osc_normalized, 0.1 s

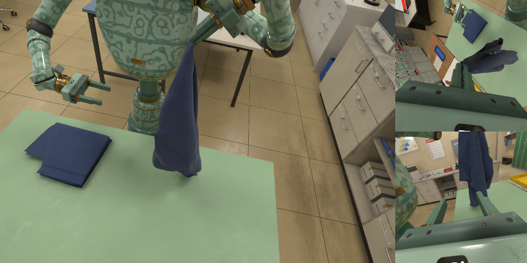R 344 -69 1148, -1 100 -9, 100 1 -1, 70. L 414 240 1467, 18 -64 -74, -24 70 -67, 4. Base. Camera 982 292 1756, -68 0 -74, -15 98 14

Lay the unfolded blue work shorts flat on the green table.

[0.007, 0.019, -0.004, 0.000, 0.000, 0.000, -0.27, 0.004, 0.000, -0.003, -0.013, 0.044, 0.050, 0.90, 0.000, 0.000, 0.000]
